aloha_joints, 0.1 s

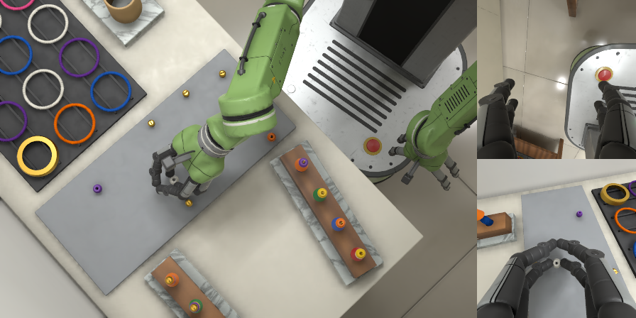R joints -19 -22 48 91 123 103 -86, 544 -153 847, 59 -25 -77, -38 -92 0, 0, tips 18 -5 146, 18 8 146, -18 13 147, -18 -14 147. L joints -8 -25 5 59 150 49 -81, 140 239 393, -2 20 -98, 0 -98 -20, 126, tips 18 74 147, 18 -74 147, -18 -74 147, -18 74 147. Torso joints 637. Base. Camera 589 38 2146, -11 -9 -99, -59 81 0
[-0.148, -0.442, 0.087, 1.022, 2.615, 0.861, -1.416, 1.00, 0.018, 0.074, 0.147, 0.018, -0.074, 0.147, -0.018, -0.074, 0.147, -0.018, 0.074, 0.147, -0.325, -0.379, 0.833, 1.595, 2.140, 1.803, -1.505, 0.00, 0.018, -0.005, 0.146, 0.018, 0.008, 0.146, -0.018, 0.013, 0.147, -0.018, -0.014, 0.147, 0.637, 0.000, 0.000, 0.000]

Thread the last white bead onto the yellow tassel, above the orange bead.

[-0.148, -0.442, 0.087, 1.022, 2.615, 0.861, -1.416, 1.00, 0.018, 0.074, 0.147, 0.018, -0.074, 0.147, -0.018, -0.074, 0.147, -0.018, 0.074, 0.147, -0.489, -0.401, 0.899, 1.604, 2.008, 1.942, -1.497, 0.00, 0.018, -0.003, 0.145, 0.018, 0.004, 0.145, -0.018, 0.008, 0.145, -0.018, -0.009, 0.145, 0.637, 0.000, 0.000, 0.000]
